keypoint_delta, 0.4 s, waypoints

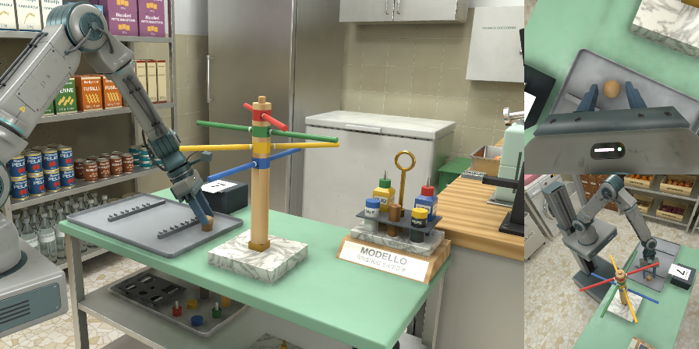R -143 437 1185, 48 88 -3, -9 1 -100, 50. Base. Camera 482, 1 26 97, 100 -2 0

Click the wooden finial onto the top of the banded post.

R500516500499500500500500500 B500500500
